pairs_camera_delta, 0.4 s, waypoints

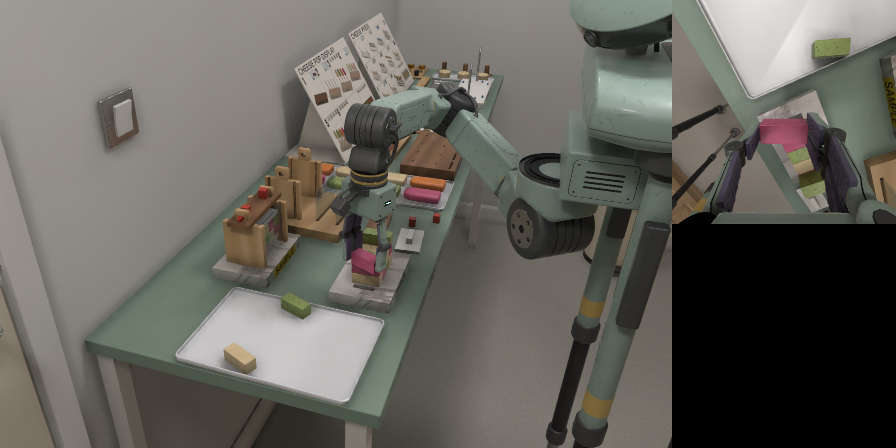R 55 56 1087, 0 88 48, -72 -34 61, 55. Base. Camera 694, 0 -87 -49

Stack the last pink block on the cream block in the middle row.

position x=+12 y=-30 z=+64 rotation rx=+0.4 ry=-20.6 rz=-11.7 grip=-2 | base forward=+0 left=+0 turn_left=+0.0
